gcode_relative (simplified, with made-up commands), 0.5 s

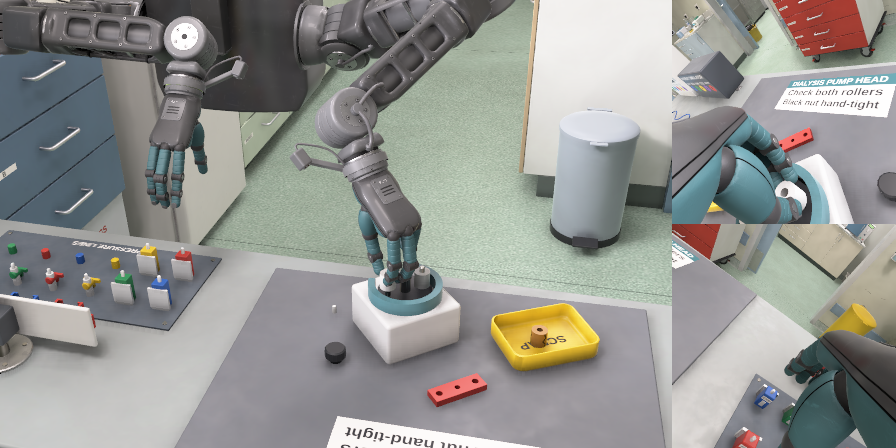R 451 89 177, 0 0 -100, 100 0 0, 96, tips 15 -12 123, 21 106 124, 4 106 125, -13 107 122. L 559 439 129, 0 0 -100, -61 -79 0, 14, tips 15 -33 125, 23 -61 125, 6 -63 126, -10 -43 56. Camera 1470 642 753, -83 -25 -50, -27 96 -3

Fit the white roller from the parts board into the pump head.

T2 G91 G1 X-0.3 Y-0.1 Z-12.4 A0.0 B0.0 C0.0 S0.3
T2 M100 (thumb) 0.2 8.8 2.3
T2 M100 (index) 1.0 -2.3 0.9
T2 M100 (middle) 0.6 -6.0 1.9
